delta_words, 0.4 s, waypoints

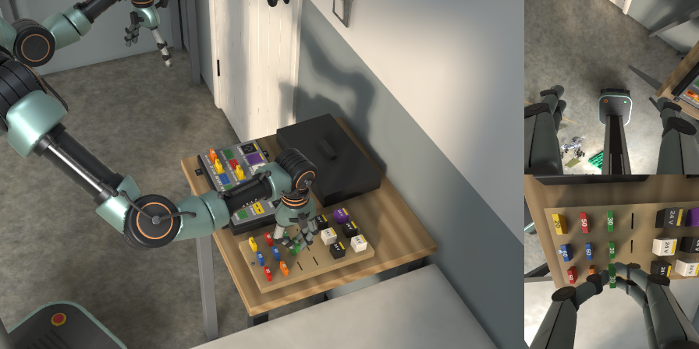R 85 1177 953, 5 100 2, 93 -6 38, 2, tips 0 -9 144, 12 10 146, -12 9 146. L -297 1048 1511, 0 100 0, 75 0 -66, 126, tips 0 75 145, 12 -74 147, -12 -74 147. Base. Camera 1243, 1 71 70, 100 -1 0

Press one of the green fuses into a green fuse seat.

R left 60 up 11 away 75 tipright 1 close 2t500538470i500468480m500466479 L away 1 tipaway 0 B500500500
